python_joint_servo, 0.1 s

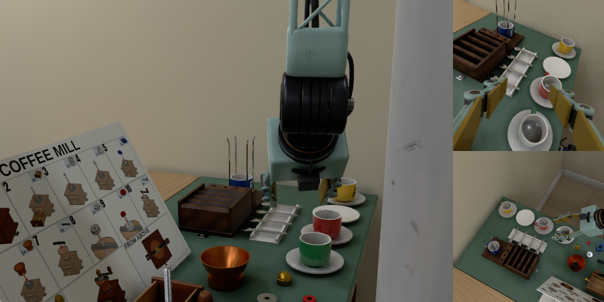R joints -27 38 140 27 -47 -6, 730 227 128, 76 1 -65, 6 -100 7, 86. Torso joints 162. Base. Camera -204 278 454, 96 9 -25, 9 -100 -1
arm.servo_j([-0.469, 0.659, 2.441, 0.478, -0.825, -0.111])
arm.gripper.move(0.086)
torso.move(0.162)
base.move(0.000, 0.000, 0.000)

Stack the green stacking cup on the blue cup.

arm.servo_j([-0.414, 0.647, 2.523, 0.339, -0.836, -0.017])
